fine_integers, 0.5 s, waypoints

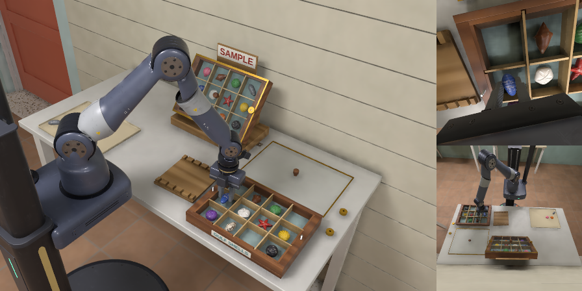R 377 -315 851, 0 1 -100, 13 -99 0, 28. Base. Camera -460 -880 1840, 64 47 -61, 61 -79 3
37714,-31535,85132,-31296,-2121,-61,2765,0,0,0

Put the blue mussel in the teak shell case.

37671,-31550,82728,-31260,-2114,1,4265,20,7,-8
